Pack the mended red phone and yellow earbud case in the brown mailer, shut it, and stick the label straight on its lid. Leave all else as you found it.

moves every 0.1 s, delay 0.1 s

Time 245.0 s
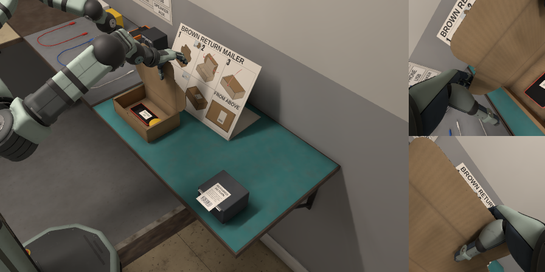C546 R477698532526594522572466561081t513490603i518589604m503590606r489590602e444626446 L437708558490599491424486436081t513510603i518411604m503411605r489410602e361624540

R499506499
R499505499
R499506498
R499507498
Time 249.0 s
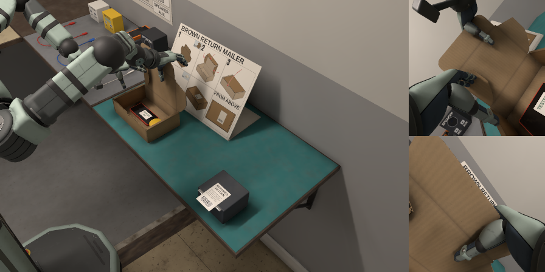C546 R477699532526594522572467561081t513489603i518589604m503590606r489590602e444627447 L438716540545587519420549466081t513511603i518408603m503410605r489410602e349641554

R497489497501500499500 L475493494498504506500i499500500
R497480495501500499500 L469486492497504508500
R497474492500500500500 L469475491496503509500i500501501
R499471489498500502500 L476465492497501507500
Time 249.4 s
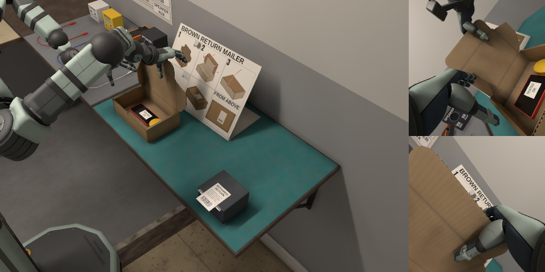C546 R476692531526594522572466561081t513489603i518589604m503590606r489590602e444622444 L426710538536592513413538468081t513510603i517408603m503410605r489410602e337632555

R502469486496500504500 L488458497499498504500i500502501
R504471482495500506500 L502454501499495501500
R506476478495500507500 L514455501499490501500
R508482473494500507500 L521456500500485501500e530464469
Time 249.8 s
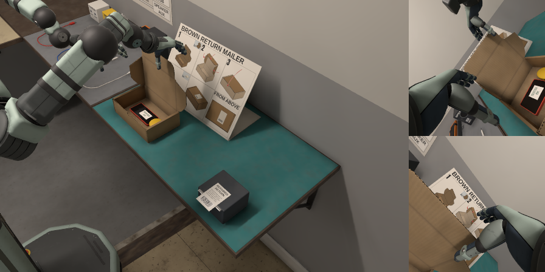C546 R477680523518597515574476563081t513490603i518589604m503590606r489590602e443614436 L425691538531594514415534461081t513510603i517410604m503410605r489410602e336616547

R510488468493500508500 L525457498501483500500e535468465
R510493467493500509500 L528463499500484500500
R510497468492500509500 L533473503500488500500
R508505474492500509500 L538485508500492500500
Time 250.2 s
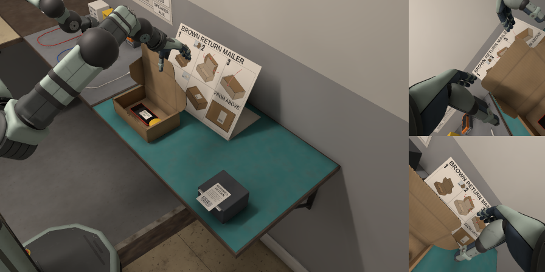C546 R481677509505600504576493564081t513490603i518589604m503590606r489590602e446611426 L438675539527594521426534442081t513510603i517410604m503410605r489410602e350605533

R505518483492500509500 L542497514
R502529491492500508500e509517508 L543508516
R500536497494500507500 L539517515
R499537499496500505500 L530525511501500499500
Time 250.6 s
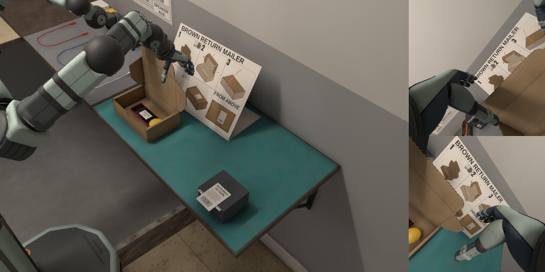C546 R483689504492599493576510564081t513490603i518589604m503590606r489590602e449617427 L457678545526594522428534440081t513510603i517410604m503410605r489410602e364612529

R498534499498500502500 L519533506
R497531499 L509536504
R497530498 L505532504
R497525499 L503525504
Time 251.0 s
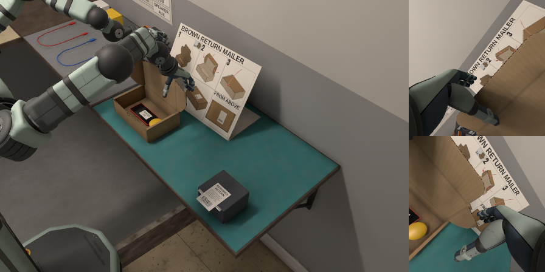C546 R482704503490599492576513564081t513490603i518589604m503590606r489590602e452624430 L463692547526594522428535440081t513510603i517410604m503410605r489410602e372622529

R498518499500500500500 L501517504
R499510499 L500509502
L499503500500500500500
hold
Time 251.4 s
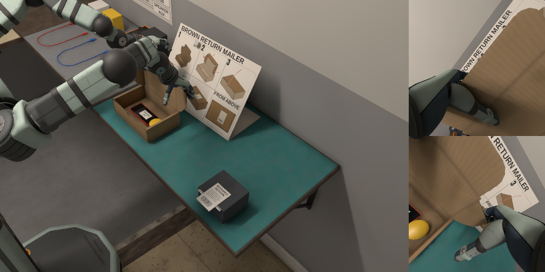C546 R482709503490599491576513564081t513490603i518589604m503590606r489590602e453626431 L464698548527594522428535440081t513510603i517410604m503410605r489410602e374625529

hold
hold
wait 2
R498500501 L498499500
hold
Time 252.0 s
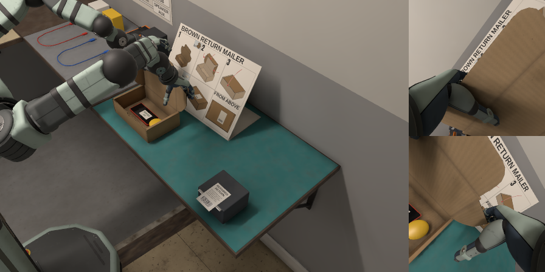C546 R482709503490599492576513564081t513490603i518589604m503590606r489590602e453626431 L464698548526594522428535440081t513510603i517410604m503410605r489410602e374625529

hold
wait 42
L499502500
L499505500
L498506499
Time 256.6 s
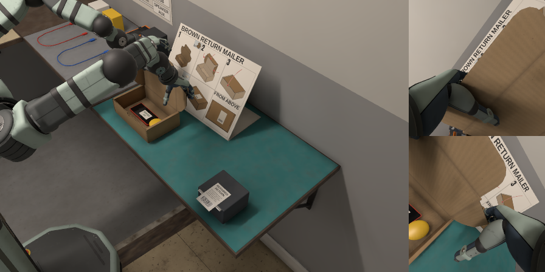C546 R482709503490599492576513564081t513490603i518589604m503590606r489590602e453626431 L464698549527594522428535440081t513510603i517410604m503410605r489410602e374626529

L498506499
L498505500
L498506500
hold
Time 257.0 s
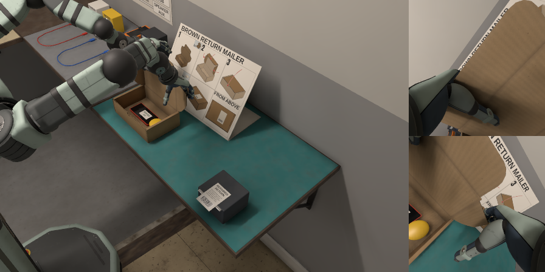C546 R482709503490599492576513564081t513490603i518589604m503590606r489590602e453626431 L464700548527594522428535440081t513510603i517410604m503410605r489410602e375626529

L499507500
L499507500
hold
hold
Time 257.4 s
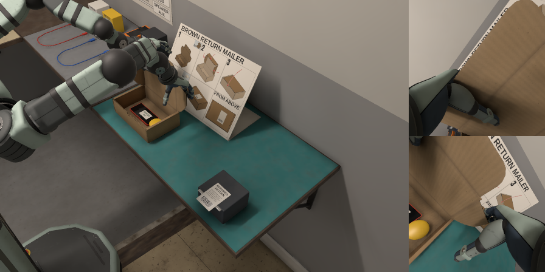C546 R482709503490599492576513564081t513490603i518589604m503590606r489590602e453627431 L464700548526594522428534440081t513510603i517410604m503410605r489410602e375627529

R497499499
R495498497
R493497495
R492497493
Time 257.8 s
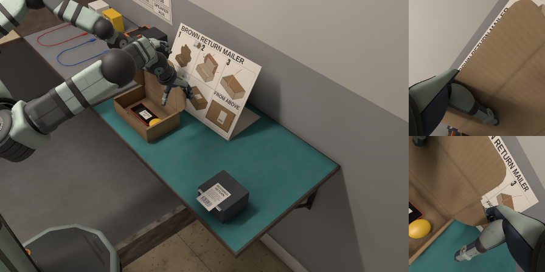C546 R480709502490599492576513564081t513490603i518590604m503590606r489590602e453626430 L464700548526594522428534440081t513510603i517410604m503410605r489410602e375627529

R491498491500499500500
R490499490500498499500
R490501488502497497500i500497501
R489503487504495496500
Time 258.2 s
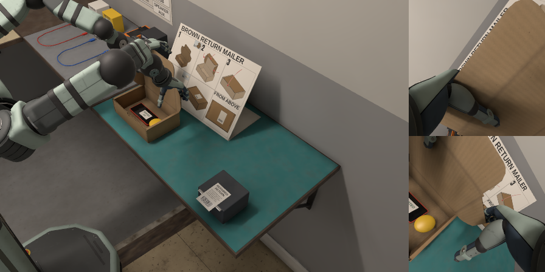C546 R477708498493599493574510566081t513489603i518592603m503590606r489590602e454624425 L464700548526594522428534440081t513512603i517410604m503410605r489410602e375627529

R486504487506492494500i500495502
R484505488508489493500 Lt500498501
R484505492509487493500i500495502e510510474
R485505497509486493500
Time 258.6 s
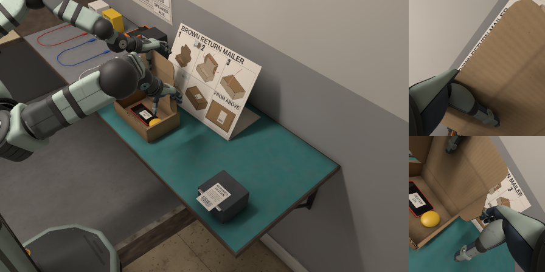C546 R471710494503600504564495577081t513489603i517589604m503590606r489590602e457625414 L464700548526594522428534440081t513512603i517410604m503410605r489410602e375627529

R487506501509485494500i501497501 Lt500497501
R488506505509486494500
R490505509511489494500
R491505512512492494500
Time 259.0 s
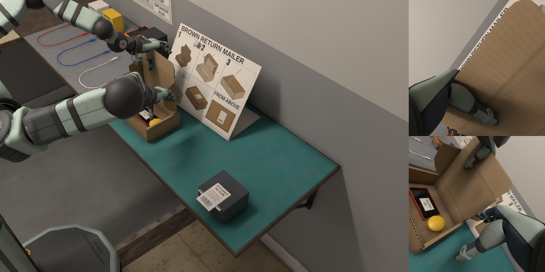C546 R467712496511597520546478586081t513490603i517585606m503590606r489590602e460631407 L464700548526594522428534440081t513510603i517410604m503410605r489410602e375627529

R492506515513496494500i502503499
R493506517512499494500i502505499
R495505516510503495500i503506498
R497503516508505496500i503506498 Lt501500500
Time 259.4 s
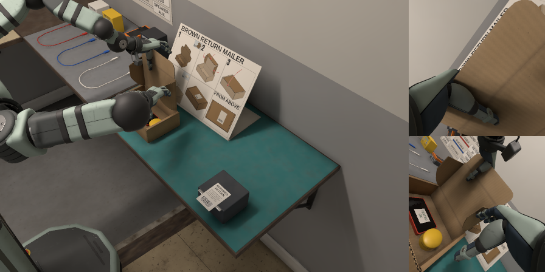C546 R465715503519591536542459581081t513490603i518585605m503590606r489590602e463640409 L464700548526594522428534440081t513509604i517410604m503410605r489410602e375627529

R499502516506506496500i502506498
R499502515505507497500i501506498
R499501511504506498500 Lt500501500
R499500507502503499500i500504498
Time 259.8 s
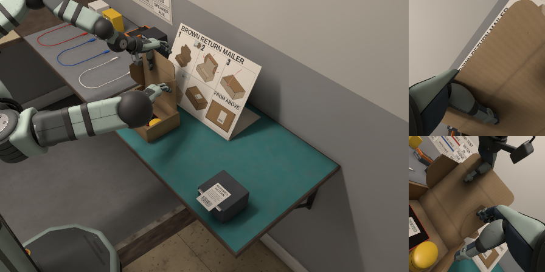C546 R465716509527587541548451573081t513490603i519589604m503590606r489590602e463644416 L464700549526594522428534440081t513510604i517410604m503410605r489410602e375627529

R500500504501502499500
hold
R499500501500500500500i499504498
hold
Lt499500500
R500500500i499505498
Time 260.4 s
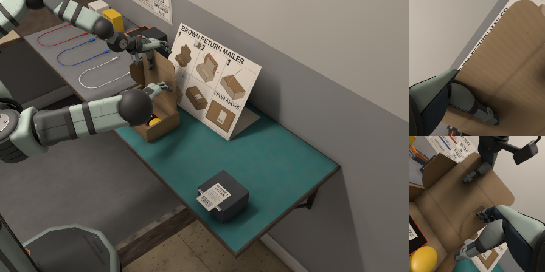C546 R465716510528587541548450572081t513489603i518589604m503590606r489590602e463644417 L464700548526594522428534440081t513510603i517410604m503410605r489410602e375627529

R501501500
hold
hold
Ri499502499
hold
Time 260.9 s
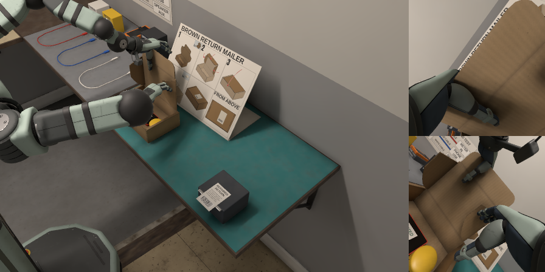C546 R465716510528587541548450572081t513489603i518591603m503590606r489590602e463644417 L464700548526594522428534440081t512510603i517410604m503410605r489410602e375627529

Ri499501499
R499500498499499500500t500508501i500496501m500496499r500496500
R498499492498498501500t500512502i500493502m500493500r500493500
R494497484496497502500t500514501i501491501m500490500r500490500
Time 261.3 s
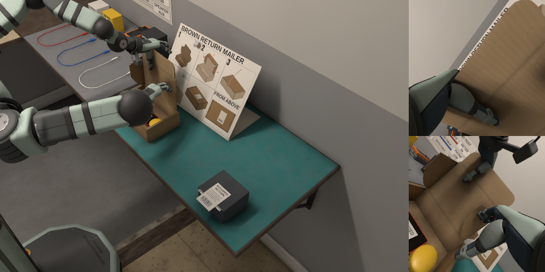C546 R465716508527587541548452573077t513495604i517584606m503586605r489586603e463643415 L464700549526594522428534440081t512510603i517410604m503410605r489410602e375627529

R490493475494495504500t500506500i501491499m500489500r500490500e501490474 Lt501500500
R487485469492496506500t500504500m500489500r500490500
R488476467489500507500t500503500i500499499m500495500r500496500
R494468470487503507500i500498500m500496500r500496500
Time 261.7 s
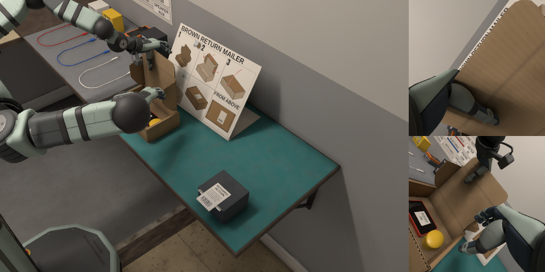C546 R460710495518593531548464580059t513503605i518575605m503574605r489575603e461635404 L464700548526594522428534440081t513510603i517410604m503410605r489410602e375627529

R504461474487506507500i500497500m501500500 L497506500501500499500
R511458485487508507500t500506500i500494500m500499500 L496505499503500497500
R513460500487509508500t500501500i500498500m500499500 L495504497507500493500
R513462517487509509500 L492503495509500489500
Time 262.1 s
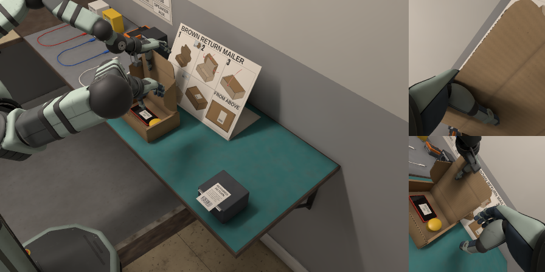C546 R463693488508599512559485579052t513508605i518571605m503573605r489573603e454617402 L463700548531591527430541441081t513510603i517410604m503410605r489410602e374626529

R514464530487509510500 L490503493511500487500
R512468535487508510500 L488505492512500486500
R510473532489506509500 L486509490512500487500t500499500
R507480523492505506500 L485515489511500488500
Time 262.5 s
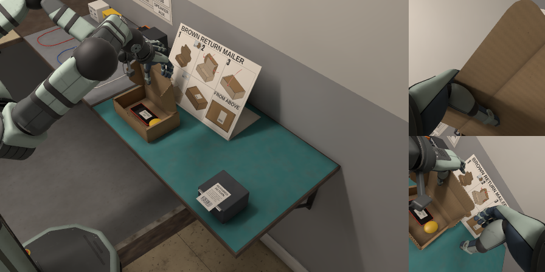C546 R468678500493600494568509572053t513506605i518572605m503573605r489573603e446609421 L459698545548578540440562450081t513511603i517410604m503410605r489410602e376628529

R504490512496503503500 L487522490510500489500t499499500
R502497506 L490528493509500490500
L495528497509500490500
R501503508499501501500 L497522498508500490500
